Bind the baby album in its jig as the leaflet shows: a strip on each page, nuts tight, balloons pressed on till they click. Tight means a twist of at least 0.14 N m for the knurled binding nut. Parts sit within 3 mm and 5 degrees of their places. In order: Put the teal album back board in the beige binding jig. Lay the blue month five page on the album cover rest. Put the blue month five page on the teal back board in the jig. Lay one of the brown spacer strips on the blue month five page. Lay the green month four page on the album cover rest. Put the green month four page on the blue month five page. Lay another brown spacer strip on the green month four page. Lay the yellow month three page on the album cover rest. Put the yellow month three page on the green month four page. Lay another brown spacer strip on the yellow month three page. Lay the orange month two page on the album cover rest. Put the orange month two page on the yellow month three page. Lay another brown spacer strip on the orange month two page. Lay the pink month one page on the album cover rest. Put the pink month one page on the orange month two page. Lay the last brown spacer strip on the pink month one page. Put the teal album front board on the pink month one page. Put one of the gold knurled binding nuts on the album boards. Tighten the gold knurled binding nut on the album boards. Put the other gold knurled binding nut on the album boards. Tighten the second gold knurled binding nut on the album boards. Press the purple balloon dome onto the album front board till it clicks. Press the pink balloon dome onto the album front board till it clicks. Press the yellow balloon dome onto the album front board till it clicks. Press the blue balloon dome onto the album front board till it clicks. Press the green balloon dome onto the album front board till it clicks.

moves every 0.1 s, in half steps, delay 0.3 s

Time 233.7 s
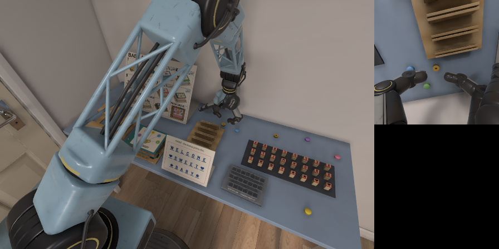C546 R539671423497600502424497565033t500469657i530625657m500526660r470620661e504521348

R500520502t500498499m500499500
R502540502t500500498i500497503m500495498r500501499
R502546502t500503500i500501500m500500499r500502498
R502538502t500504499i500499501m500499499
R500530500t500504500i500501499m500503501r500504496
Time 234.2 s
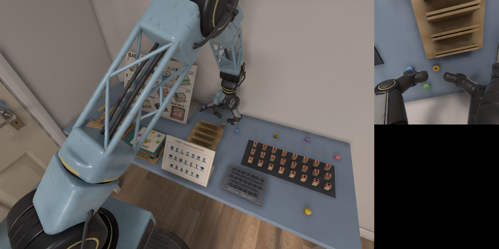C546 R539674423497600502424497565033t500468659i530624657m500524660r470622659e505523350

R500524500i500501499
R498514500i500504496r500505496
Rr500503497
Rr500503497
hold
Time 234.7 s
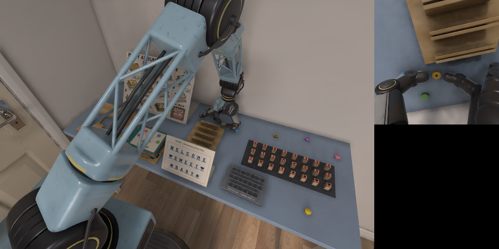C546 R539683424498600502424497565029t500472657i530622659m500525660r470621660e507528353

Rt500502500i500503497m500498500
Rt500505500m500495500
Ri500503497
Rm500495500
Rt500503501m500495500
Rm500495500
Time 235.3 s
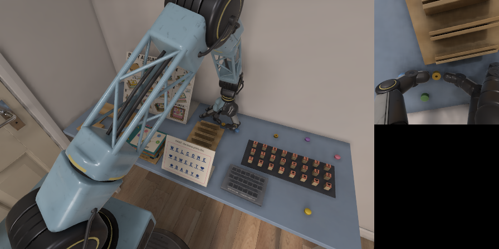C546 R539683424498600502424497565024t500474657i530621660m500522660r470625657e507528353

Rt500503501m500495500
Rt500504500m500499500
Rt500504498i500502498m500492496r500497503
Rt500509494i500499501m500483489r500493506
Rt500513492i500495504m500476484
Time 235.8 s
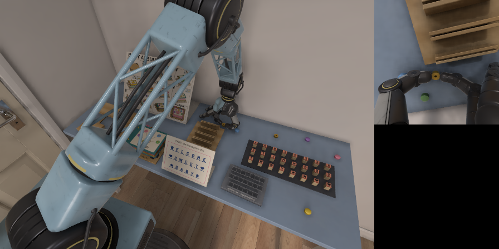C546 R539683424498600502424497565015t500478658i530621660m500516661r470625657e507528353

Ri500493506m500478486r500492506
Rt500514493i500492506m500477487r500492506
Ri500492506r500492506
Ri500493505m500477486r500492505
R503500496t500515492r500492505
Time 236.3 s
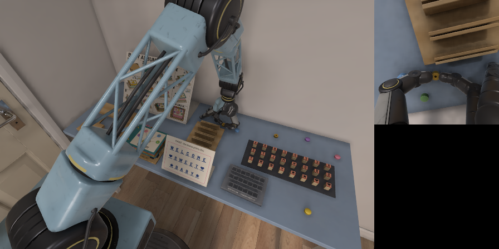C546 R539683424498600502424497565012t500479657i530617664m500515659r470617663e507528353

R500482488r500492505
R497462477i500495503r500492505
R492442469i500496502m500477485r500492505
R487434464i500496502r500492505
R474428454500496500500i500494503r500492504
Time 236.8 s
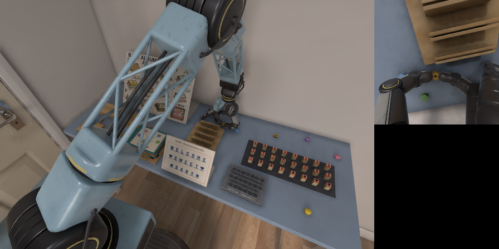C546 R538681422497600502424496565011t500480657i530610669m500514660r470608669e507524350

R455428445500490502500i500494504
R431436442500476502500i500494503
R413450446498462502500r500497501
R397468456498448500500
R388480464498438502500i500497501
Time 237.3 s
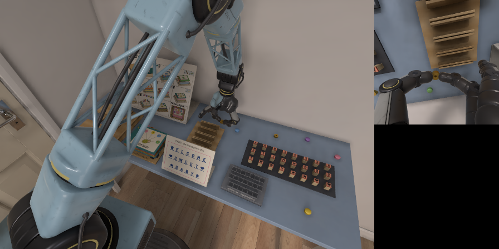C546 R531663410497600503420496560011t500480657i530602673m500514660r470597675e498506336

R382490474498430502500
R381496484500424502500i500497501
R378502489500420502500e471486502
R380504494498416502500e475492509
R379506499498414502500
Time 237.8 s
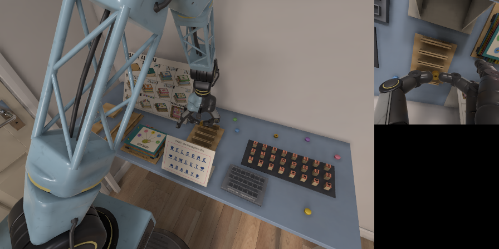C546 R502656400497600501400497510011t500480657i530596676m500514660r470595676e488496329

R379506499500414502500
R379510499500412502500
R379512499500412502500
R379518499500412502500
R381520498500414502500
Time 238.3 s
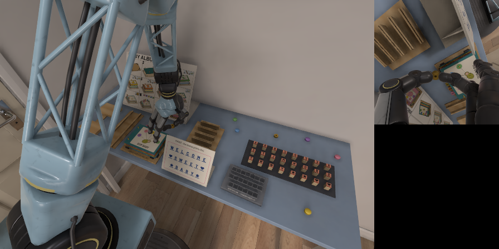C546 R469657399498600498424497435011t500480657i530595676m500514660r470595676e482496333

R386524492500418502500
R394526490500422502500
R407526487500430502500
R419524485500440502500
R443518486500454502500
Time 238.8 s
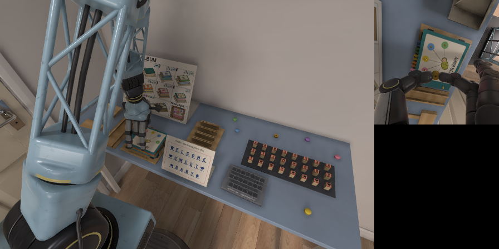C546 R438663397500600496494496400011t500480657i530595676m500514660r470595676e476501346

R465510491502470500500
R480506495502486500500
R486504496
hold
hold
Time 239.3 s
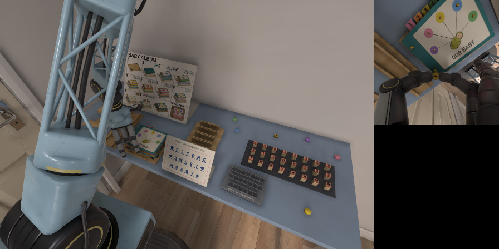C546 R422668394502600497538497407011t500480657i530595676m500514660r470595676e472505353

R500500500
hold
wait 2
R506502501
R510502503
R510504503
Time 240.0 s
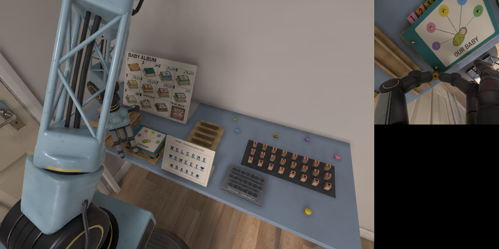C546 R420668394501600497538497408011t500480657i530595676m500514660r470595676e471505354

R508504503
R506506501500498500500
R504506501
R502506500500500500500
R500506500
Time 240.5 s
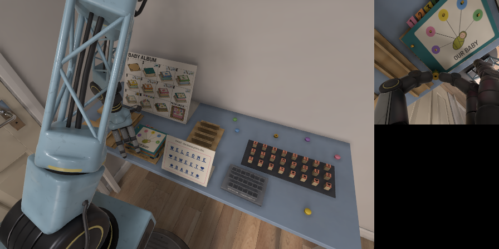C546 R422670395501600497538497408011t500480657i530595676m500514660r470595676e473506354

R500506500
R500506500500502500500
R500504500500516500500
R498502500500534500500t500511494m500482490
R498500500500564500500t500504498m500493497
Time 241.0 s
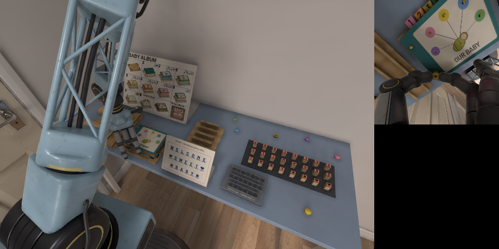C546 R423671395501600497538497408011t500480657i530595676m500514660r470595676e473507355

R498500500500592500500t500499500m500499500
R498500498500604498500m500499500
R498500498500606498500m500499500
R498500500500608500500t500501500
R500500500500610500500m500499499
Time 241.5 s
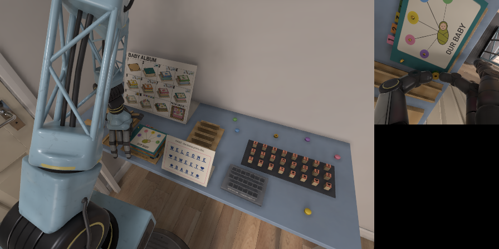C546 R422672395499600497474497404014t500478658i530595676m500515660r470595676e464503355

R498500498500610500500t500502500
R498500500500610500500m500498499
R498502500500610500500t500503499m500498499e436486495
R500502500498612498500
R498500500498612498500m500497499
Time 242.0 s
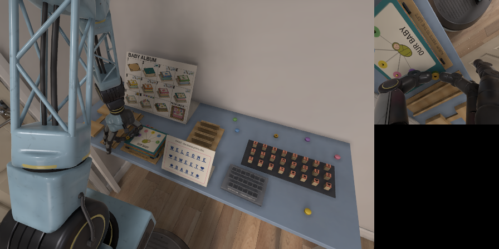C546 R422672395496600499404496473014t500478658i530595676m500515660r470595676e450498353

R500500500500610498500t500503499
R500502500500610498500
R498502502500610500500t500501499m500498498
R500500502500610500500t500497499m500502498
R500500500500604498500t500496499m500503499
